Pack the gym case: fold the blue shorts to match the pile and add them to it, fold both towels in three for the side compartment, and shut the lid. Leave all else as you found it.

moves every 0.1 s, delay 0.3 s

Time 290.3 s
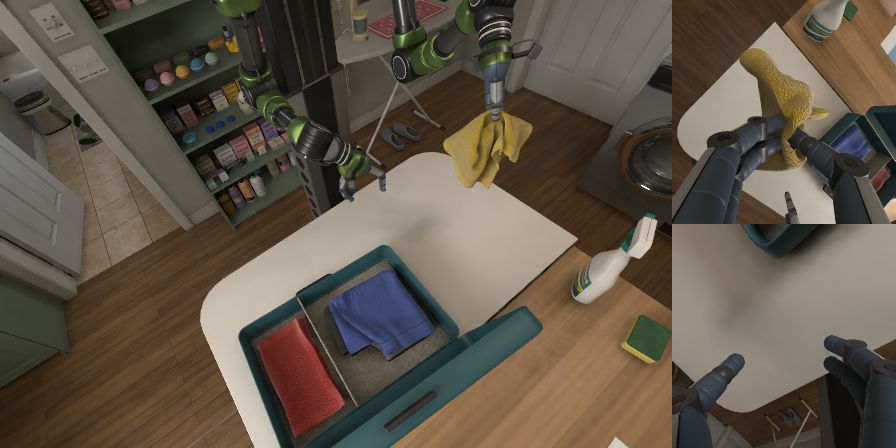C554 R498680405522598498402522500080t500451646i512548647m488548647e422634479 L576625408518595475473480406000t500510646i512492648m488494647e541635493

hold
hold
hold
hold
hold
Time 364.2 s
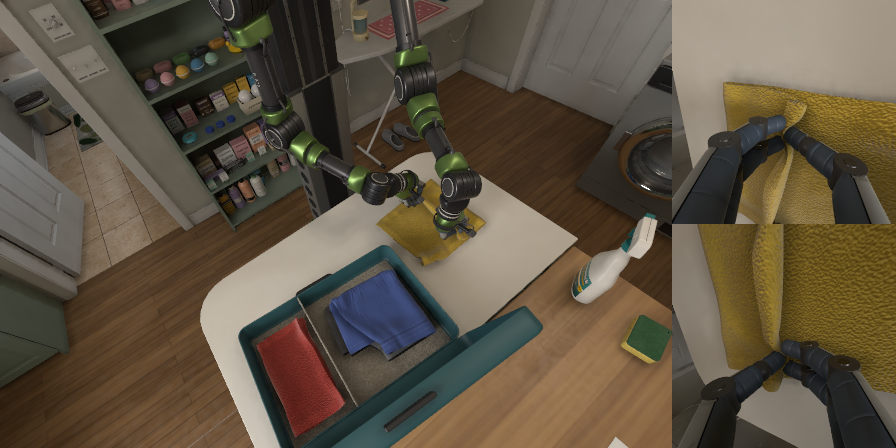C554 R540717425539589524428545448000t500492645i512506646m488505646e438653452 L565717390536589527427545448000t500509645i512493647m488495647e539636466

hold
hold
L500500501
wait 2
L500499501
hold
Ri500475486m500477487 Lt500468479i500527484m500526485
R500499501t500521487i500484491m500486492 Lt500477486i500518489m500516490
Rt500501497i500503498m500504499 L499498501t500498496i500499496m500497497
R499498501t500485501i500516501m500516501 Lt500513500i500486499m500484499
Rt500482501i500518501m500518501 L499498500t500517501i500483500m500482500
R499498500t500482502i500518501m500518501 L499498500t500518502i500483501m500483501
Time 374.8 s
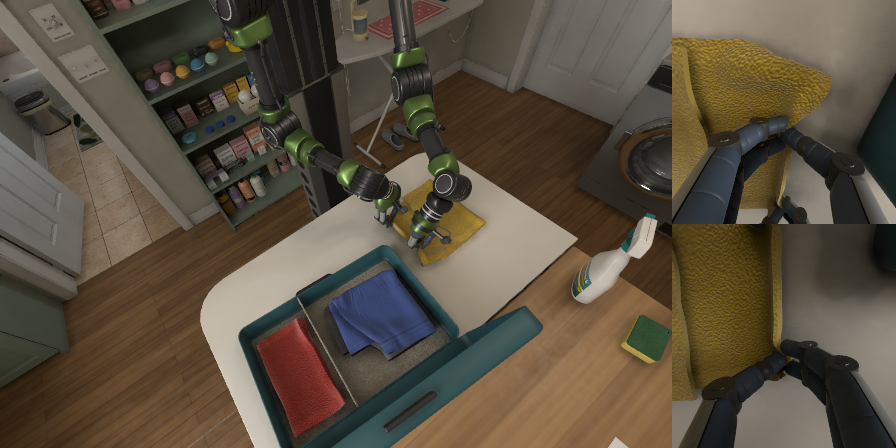C554 R515717405502600492421497438000t500493644i512505647m488506647e435653455 L536717380493600504419496442000t500506645i512495646m488496647e537640471

R515487515498500503500 L513489512497499503500
R516487516498500503500 L513490512497500503500
R516487516498500503500 L513490512497500504500
R515487516498500503500 L513490512497500504500
R515488516 L513490512497500504500
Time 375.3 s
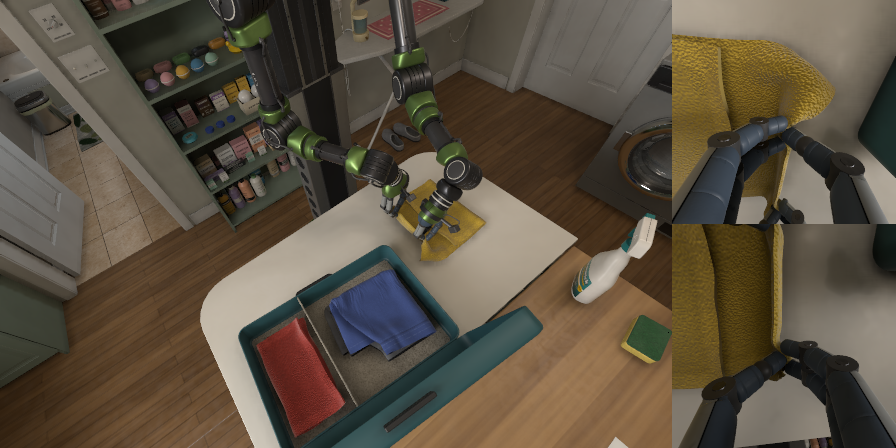C554 R522710411497599489421491440000t500493644i512505647m488506647e437653453 L541711385487599499419489442000t500506645i512495646m488496647e539643478

R515488516498500502500 L512490512497500503500
R515488516498500503500 L512490512497500503500
R513489516498500503500 L511491511497500503500
R512490514499500503500 L511492510497500503500
R510492512 L509493508498500503500
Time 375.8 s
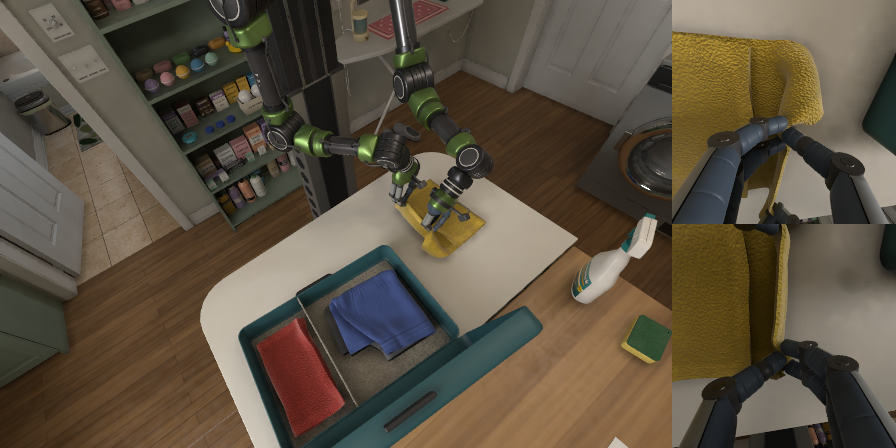C554 R528705416494599486421486440000t500493644i512505647m488506647e441653451 L546707390481598496420482443000t500506645i512495646m488496647e540645483

R508493510499500501500 L507494506498500502500
L504496503
R502497504
L501499500
hold
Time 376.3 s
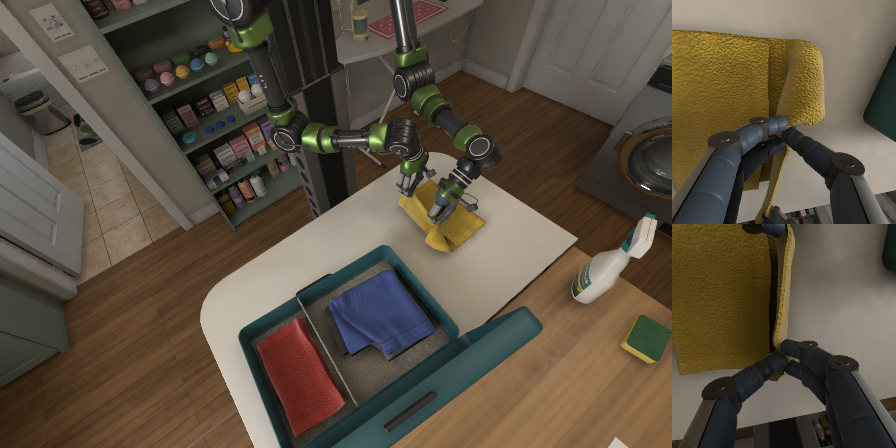C554 R533701421490598484422482441000t500494644i512505647m488506647e444653450 L550704394477597492421477444000t500506645i512495646m488496647e541646486

hold
hold
hold
R501501504500499501500 L502499501499498501500
R503502506500499502500 L504499503499497501500
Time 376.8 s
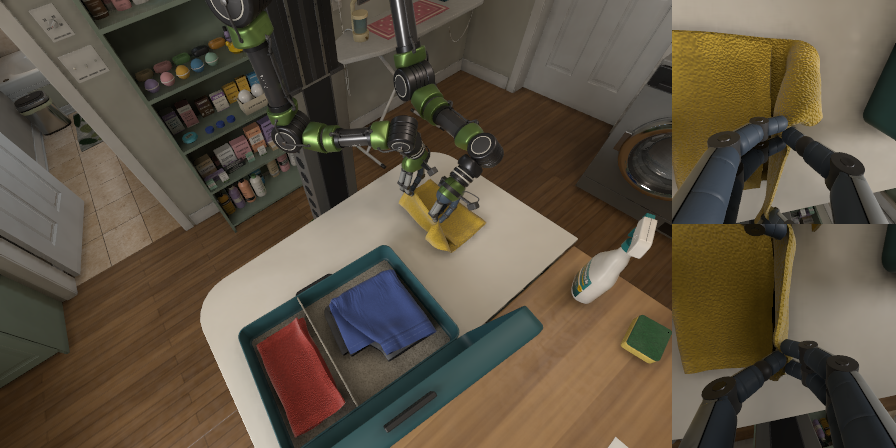C554 R534701421490598484421482441000t500494644i512505647m488506647e445653450 L550704394477597492421477444000t500506645i512495646m488496647e542646486

R506503509499499502500 L506500506498495502500
R508504512499500503500 L508500508497494502500
R511506514498500503500 L511501510496493503500
R513507516498500504500 L513502511496492503500
R515508517498499504500 L514503512495491504500
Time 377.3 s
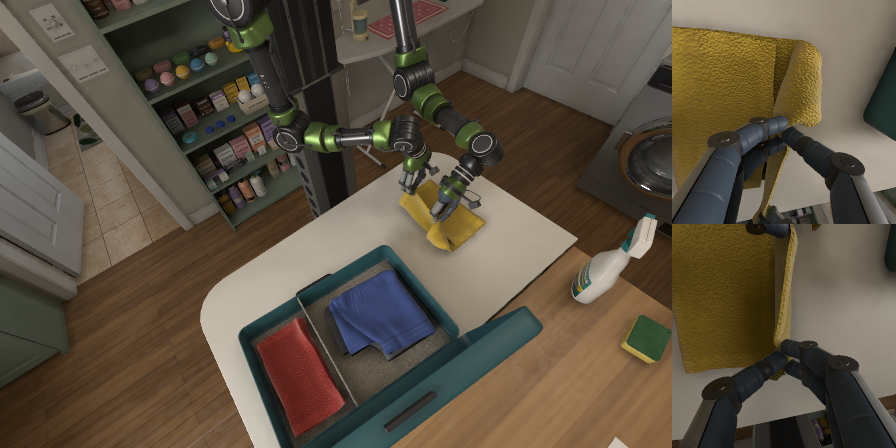C554 R536702423488598483422480440000t500494644i512505647m488506647e447653449 L552705396475596490424474441000t500506645i512495646m488495647e541647489

R515509517498499504500 L514503512495490504500
R514510517498499504500 L514504511495491504500
R514511517498500504500 L513505511496491503500
R514511517498500503500 L513506510496492503500
R514512517499500503500 L513507510496492503500
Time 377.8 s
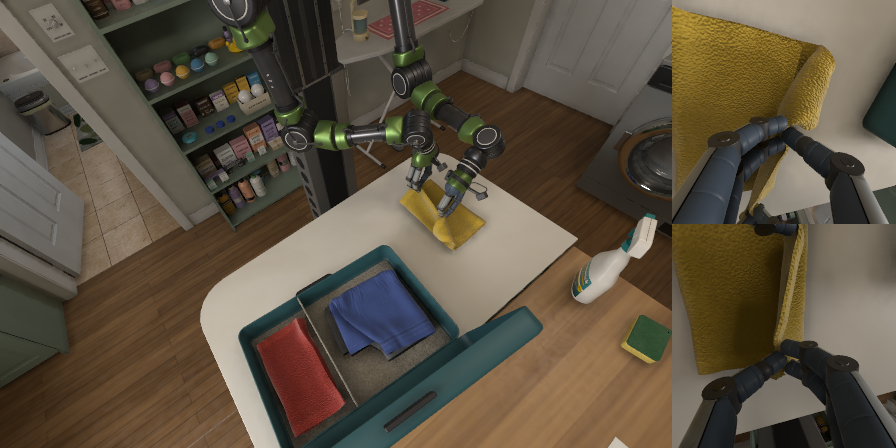C554 R542705428483596479424474441000t500494644i512505647m488506647e454652448 L557706400471594482433467434000t500506645i512495646m488495647e540650497

R513513517499500503500 L513509509496492503500
R513513516499500502500 L513510509496492503500
R512513515499499502500 L512511508496493503500
R510512514499499502500 L511510507497494503500
R507510512 L509508504497495502500
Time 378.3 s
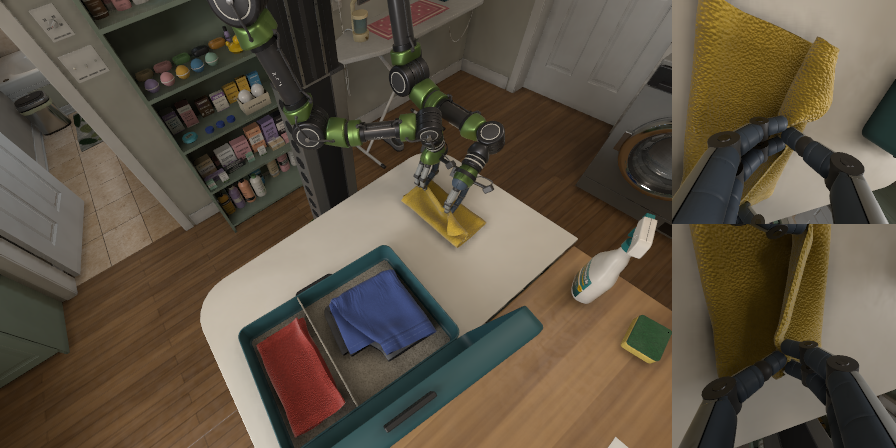C554 R548711434478595476425468442000t500494644i512506647m488506647e462650449 L563710406468591474443460429000t500506645i512495646m488495647e540651502

R505507510500500501500 L507505501498496501500
R502504507 L504502499498497500500
R500502505
hold
hold
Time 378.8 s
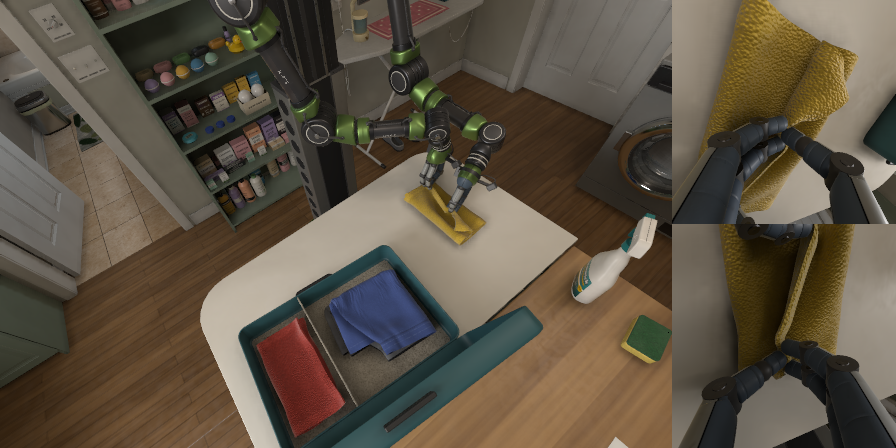C554 R553715438476594474426465443000t500494644i512506647m488506647e467649449 L566714409466589469449455426000t500506645i512495646m488495647e540651504

hold
L499499500500500500500
hold
hold
hold
hold
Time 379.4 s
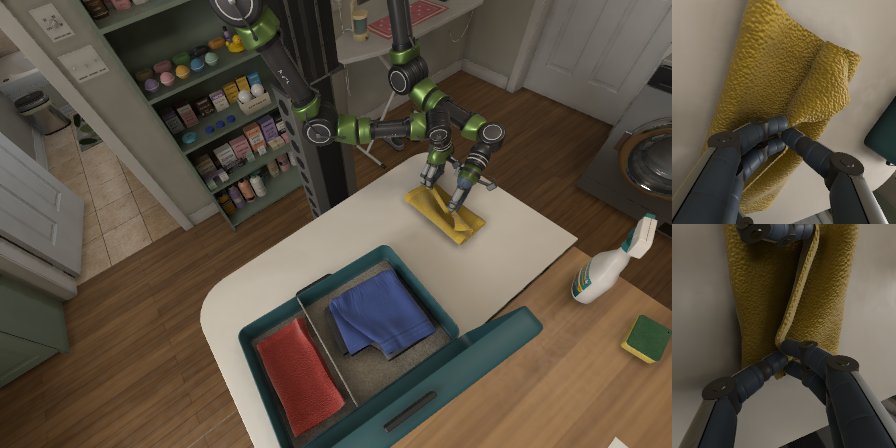C554 R553715438476594474426465443000t500494644i512506647m488506647e467649449 L566715410466589469449455426000t500506645i512495646m488495647e539651504

L499499500500500500500
hold
hold
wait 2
R499499502t500528481i500475485m500474485 L502498496499499499500t500471480i500523487m500526485
Rt500514491i500488492m500488492 L503496493498498499500t500486490i500509494m500511492
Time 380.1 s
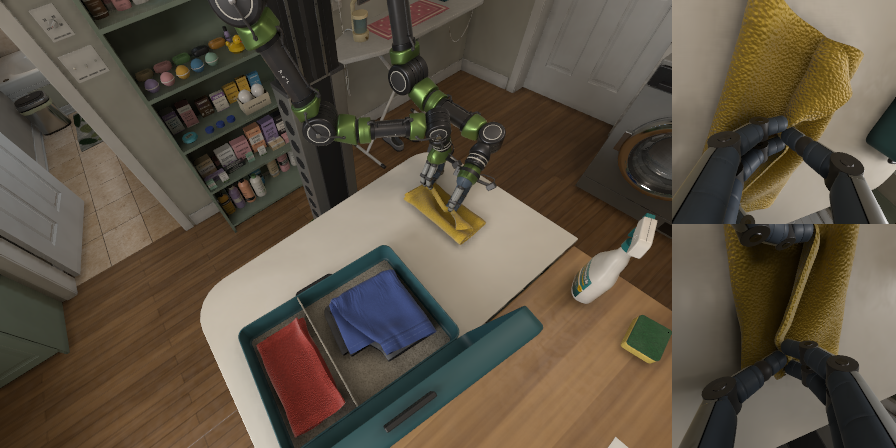C554 R553715438476594475426465443000t500494644i512506647m488506647e467649449 L566715411466589470449455426000t500506645i512495646m488495647e539651504

R500498503t500493499i500507498m500507498 Lt500509499i500489500m500490499
Rt500483501i500517499m500516499 L502496495499498499500t500521501i500480501m500480500
R499498503t500480502i500517500m500517500 Lt500524502i500477502m500479500
R500497501t500483502i500515501m500515501 L499498500t500519502m500483500
Rt500494501i500506501m500506501 Lt500507500i500493500m500493500
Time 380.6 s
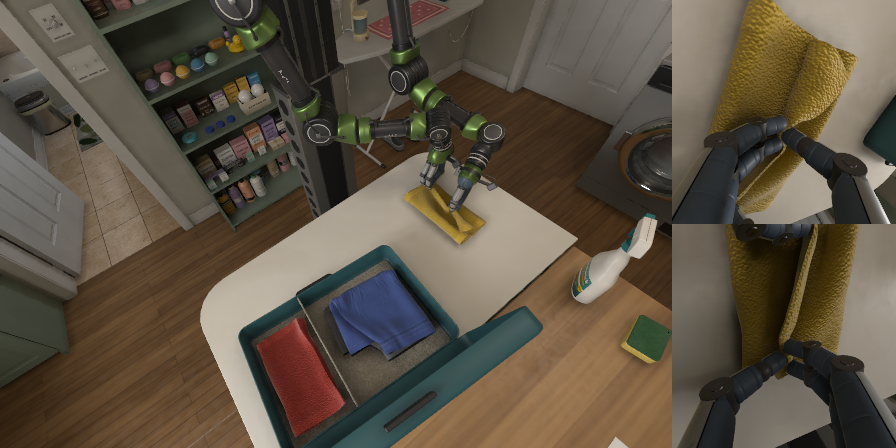C554 R553715439476594475426466442013t500485644i512515646m488515646e468649449 L567714409467589468450455426016t500517645i512484646m488483647e540651504

Ri500501500m500501500 Lt500501500i500499500m500499500
Rt500502500 L498499501t500498500m500502500
R499499500 Li500501500
Ri500499500m500499500
hold
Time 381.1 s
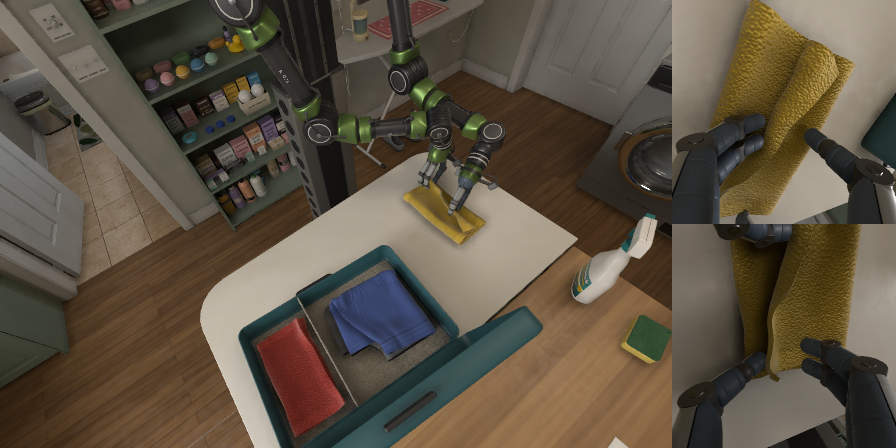C554 R554714439476594475426466442031t500475645i512524647m488524646e468649449 L567714409467589468450455426037t500527646i512473647m488474646e539651504

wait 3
R498499500 L498500499
hold
hold
L498499500
hold
hold
L499499500501500499500t500504500i500497500m500496500
R499499500501500499500 L499499500502501498500
